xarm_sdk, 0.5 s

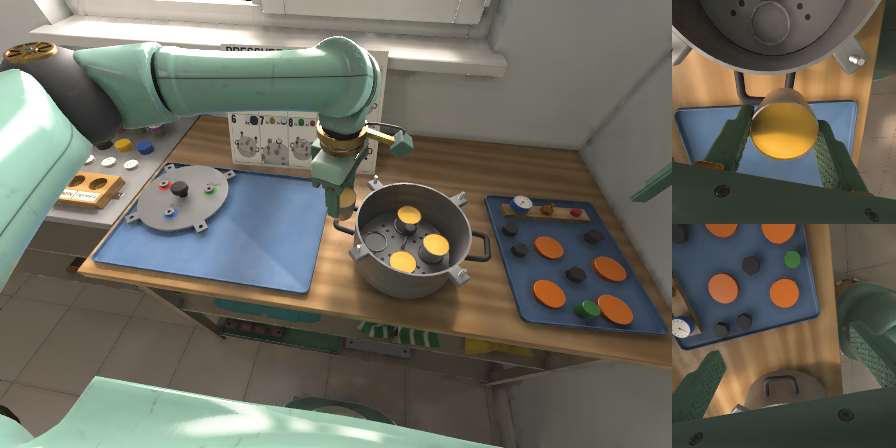R 419 -400 1029, 0 0 -100, -100 -1 0, 110. L 474 46 955, 0 0 -100, -96 29 0, 52. Base. Head 8 54. Camera 158 10 1316, 58 8 -81, 14 -99 0
right.set_servo_cartesian([419.0, -399.6, 1028.7, -179.8, 0.3, -89.6])
right.set_gripper_position(850)
left.set_servo_cartesian([474.1, 45.8, 954.7, -179.7, -0.1, -107.2])
left.set_gripper_position(405)
base.move(0.0, 0.0, 0.0)
head.move(8.1, 54.1)

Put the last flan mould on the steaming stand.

right.set_servo_cartesian([418.9, -399.9, 1028.6, -179.8, 0.4, -89.6])
left.set_servo_cartesian([488.3, -33.6, 897.7, -179.5, -0.4, -97.2])
left.set_gripper_position(329)
base.move(0.1, 0.0, 0.0)
